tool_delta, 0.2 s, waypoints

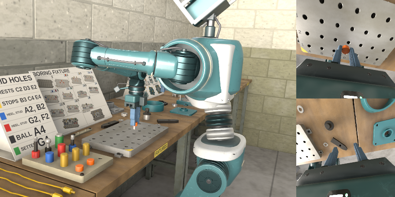R 106 265 1585, 0 100 0, 44 0 90, 50. L -35 350 1214, 0 100 -1, 44 1 90, 23. Base. Camera 431, 1 20 98, 100 -6 0

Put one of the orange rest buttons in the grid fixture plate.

R500500500500500500500 L506555502499500500491
